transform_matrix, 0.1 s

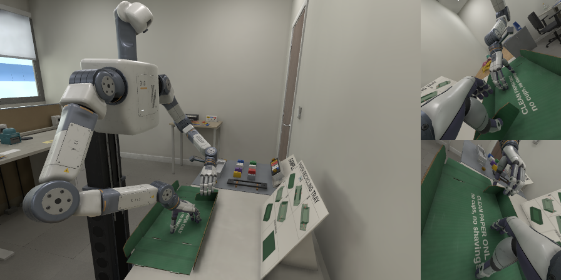R 299 -74 15, 2 1 -100, 54 84 2, 96, tips 15 -8 124, 21 101 125, 4 107 125, -13 102 122, -28 102 104. L 343 101 75, 6 -45 -89, -11 89 -45, 60, tips 15 -9 124, 21 -84 125, 4 -84 125, -13 -84 122, -27 -87 109. Base. Camera 558 -808 588, -20 94 -26, 98 21 3
right matrix: -0.842 0.539 0.022 0.299 0.539 0.842 0.011 -0.074 -0.013 0.021 -1.000 0.015; gripper: 0.096; thumb: 0.015 -0.008 0.124; index: 0.021 0.101 0.125; middle: 0.004 0.107 0.125; ring: -0.013 0.102 0.122; little: -0.028 0.102 0.104
left matrix: -0.992 -0.110 0.059 0.343 -0.125 0.886 -0.447 0.101 -0.003 -0.451 -0.893 0.075; gripper: 0.060; thumb: 0.015 -0.009 0.124; index: 0.021 -0.084 0.125; middle: 0.004 -0.084 0.125; ring: -0.013 -0.084 0.122; little: -0.027 -0.087 0.109
base: 0.000 0.000 0.000

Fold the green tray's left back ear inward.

right matrix: -0.840 0.543 -0.004 0.298 0.543 0.840 -0.012 -0.076 -0.003 -0.012 -1.000 0.003; thumb: 0.018 -0.006 0.125; middle: 0.003 0.110 0.125; ring: -0.012 0.102 0.122
left matrix: -0.992 -0.112 0.058 0.372 -0.127 0.885 -0.448 0.068 -0.001 -0.452 -0.892 0.068; thumb: 0.016 -0.009 0.124; middle: 0.004 -0.083 0.125; little: -0.028 -0.086 0.109
